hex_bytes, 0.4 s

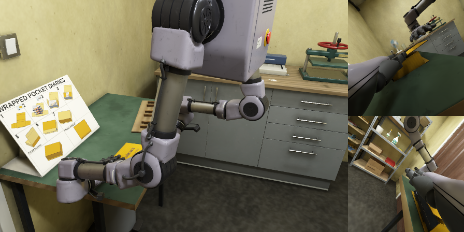R -13 649 920, -20 92 -34, -46 -39 -80, 30, tips 56 104 75, 30 143 97, 5 154 101, -20 145 97, -44 121 86. L -211 683 802, 25 87 43, -24 49 -84, 30, tips 55 -104 74, 30 -143 97, 5 -154 102, -20 -145 97, -44 -123 85. Base. Camera 1518, 1 44 90, 100 -3 0

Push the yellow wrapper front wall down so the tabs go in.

8E588C9707E17E9847B09800800800800800800800800800800800800800800800800800800800800800B46800800800800800800800800800800800800800800800800800800
